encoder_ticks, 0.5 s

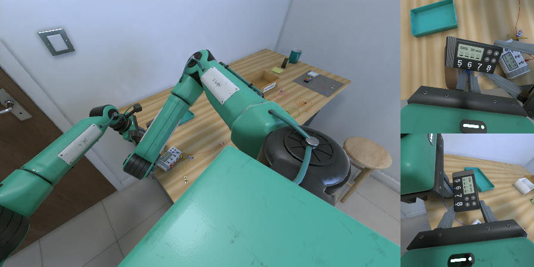R joints 87 33 -126 118 -146 112 114, 539 -288 87, 54 -70 -46, -50 -71 49, 60. L joints 73 -12 -87 52 -88 60 -64, 608 -280 82, -8 -51 -85, -86 47 -20, 7. Torso joints 653. Camera 106 -63 642, 42 -51 -75, -77 -64 0
3036,2423,620,3386,384,3325,3342,60,2877,1917,1063,2642,1051,2730,1318,7,653

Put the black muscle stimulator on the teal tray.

3058,2404,588,3383,411,3317,3374,50,2876,1919,1062,2643,1052,2728,1317,0,655
